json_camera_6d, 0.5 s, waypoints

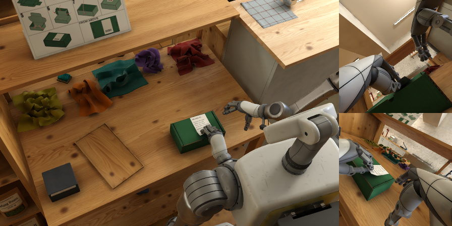R 303 33 1650, -30 50 81, -72 -68 15, 104, tips 9 -10 133, 25 110 136, 7 112 136, -12 113 131. L 172 81 1613, -41 -34 84, 16 88 44, 0, tips 17 -43 134, 25 -57 135, 6 -58 135, -11 -54 130. Base. Camera 1433, 5 -59 -81
{"right": {"position": [0.303, 0.033, 1.650], "rotation": [-0.625, 0.535, -0.568, -0.719, -0.678, 0.152], "gripper": 0.104, "thumb": [0.009, -0.010, 0.133], "index": [0.025, 0.110, 0.136], "middle": [0.007, 0.112, 0.136], "ring": [-0.012, 0.113, 0.131]}, "left": {"position": [0.172, 0.081, 1.613], "rotation": [0.897, -0.313, 0.312, 0.156, 0.885, 0.439], "gripper": 0.000, "thumb": [0.017, -0.043, 0.134], "index": [0.025, -0.057, 0.135], "middle": [0.006, -0.058, 0.135], "ring": [-0.011, -0.054, 0.130]}, "base": [0.000, 0.000, 0.000]}

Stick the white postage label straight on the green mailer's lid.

{"right": {"position": [0.274, 0.041, 1.645], "rotation": [-0.625, 0.536, -0.567, -0.719, -0.678, 0.153], "gripper": 0.104, "thumb": [0.009, -0.010, 0.133], "index": [0.024, 0.112, 0.135], "middle": [0.007, 0.112, 0.135], "ring": [-0.011, 0.113, 0.131]}, "left": {"position": [0.171, 0.077, 1.612], "rotation": [0.897, -0.313, 0.312, 0.157, 0.886, 0.437], "gripper": 0.016, "thumb": [0.016, -0.032, 0.134], "index": [0.025, -0.065, 0.135], "middle": [0.006, -0.065, 0.135], "ring": [-0.011, -0.065, 0.131]}, "base": [0.000, 0.000, 0.000]}
